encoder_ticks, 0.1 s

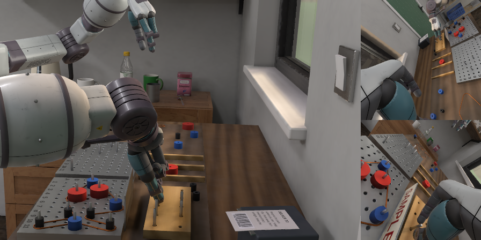R joints -43 108 82 101 126 -58 -74, 736 -338 63, 31 8 -95, 2 100 9, 2, tips 21 42 153, 24 74 155, 9 54 92. L joints 127 63 -52 110 103 -85 -16, 665 271 300, 19 6 -98, -45 89 -4, 33, tips 21 -21 153, 22 -95 155, 8 -54 93. Torso joints 271. Camera 770 -1279 463, 1 97 -25, 100 0 4
1558,3280,2984,3196,3484,1389,1202,2,21,42,153,24,74,155,9,54,92,3493,2767,1457,3297,3225,1078,1869,33,21,-21,153,22,-95,155,8,-54,93,271

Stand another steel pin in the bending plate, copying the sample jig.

1557,3279,2982,3197,3483,1392,1203,0,21,46,153,25,69,155,9,54,92,3493,2767,1457,3297,3225,1078,1869,33,21,-21,154,22,-95,155,8,-54,93,271
